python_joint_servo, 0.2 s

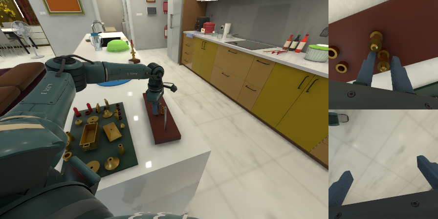R joints 126 29 -116 67 -59 96 -67, 542 -216 314, 0 -1 -100, 98 18 0, 110. L joints 96 52 -108 78 -84 78 -51, 529 362 67, 0 1 -100, -97 -25 0, 27. Torso joints 446. Base. Head 32 38. Camera 103 46 486, 67 42 -62, 53 -85 0
right.servo_j([2.204, 0.498, -2.029, 1.171, -1.033, 1.682, -1.178])
right.gripper.move(0.110)
left.servo_j([1.675, 0.915, -1.883, 1.365, -1.468, 1.366, -0.888])
left.gripper.move(0.027)
torso.move(0.446)
base.move(0.000, 0.000, 0.000)
head.move(0.560, 0.664)

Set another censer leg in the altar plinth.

right.servo_j([2.202, 0.497, -2.030, 1.168, -1.034, 1.681, -1.180])
left.servo_j([1.675, 0.911, -1.882, 1.359, -1.465, 1.368, -0.890])
left.gripper.move(0.032)
